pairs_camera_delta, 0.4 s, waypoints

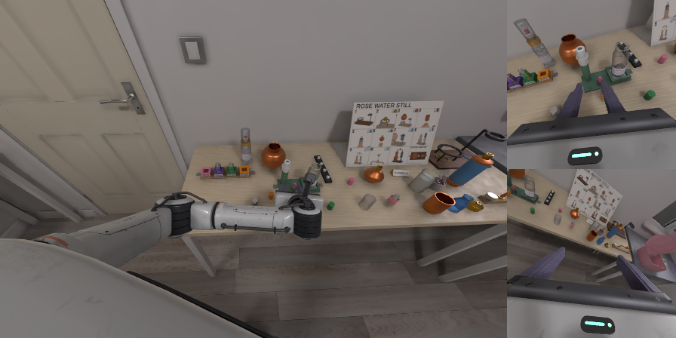R 573 201 202, 27 -18 95, 91 -27 -31, 128. L 140 72 625, 9 -16 98, 99 8 -8, 46. Base. Head 20 46. Camera 1341, 0 -70 -72

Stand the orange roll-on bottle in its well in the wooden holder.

R: position x=+0 y=+0 z=+0 rotation rx=+0.1 ry=+0.0 rz=+0.0 | L: position x=+30 y=+19 z=-6 rotation rx=+0.2 ry=+0.8 rz=+0.7 | base forward=+0 left=+0 turn_left=+0.0
